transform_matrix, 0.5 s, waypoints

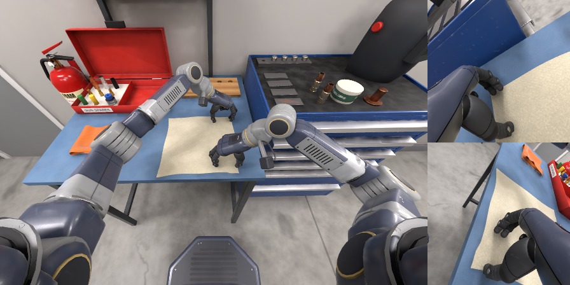R 387 -46 865, 0 1 -100, 15 99 1, 56, tips 15 11 125, 24 82 126, 7 83 125, -10 40 66, -21 40 59. L 608 -39 865, 0 -2 -100, -18 98 -2, 56, tips 15 -11 124, 23 -82 126, 6 -82 125, -10 -41 66, -21 -39 60. Base. Head 0 52. Camera 108 0 1340, 61 0 -79, 0 -100 0
right matrix: -0.989 0.148 0.002 0.387 0.148 0.989 0.009 -0.046 -0.001 0.009 -1.000 0.865; gripper: 0.056; thumb: 0.015 0.011 0.125; index: 0.024 0.082 0.126; middle: 0.007 0.083 0.125; ring: -0.010 0.040 0.066; little: -0.021 0.040 0.059
left matrix: -0.983 -0.184 0.004 0.608 -0.184 0.983 -0.017 -0.039 -0.001 -0.018 -1.000 0.865; gripper: 0.056; thumb: 0.015 -0.011 0.124; index: 0.023 -0.082 0.126; middle: 0.006 -0.082 0.125; ring: -0.010 -0.041 0.066; little: -0.021 -0.039 0.060
base: 0.000 0.000 0.000
head: -0.001 0.907

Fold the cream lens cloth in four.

right matrix: -0.987 0.161 0.001 0.387 0.161 0.987 0.012 -0.046 0.001 0.012 -1.000 0.863; gripper: 0.023; thumb: 0.016 0.034 0.122; index: 0.023 0.070 0.125; middle: 0.006 0.070 0.123; ring: -0.010 0.040 0.063; little: -0.021 0.040 0.056
left matrix: -0.981 -0.194 0.002 0.608 -0.194 0.981 -0.013 -0.040 0.000 -0.013 -1.000 0.863; gripper: 0.022; thumb: 0.016 -0.036 0.121; index: 0.022 -0.071 0.125; middle: 0.006 -0.070 0.123; ring: -0.010 -0.041 0.063; little: -0.020 -0.039 0.056
base: 0.000 -0.001 0.000
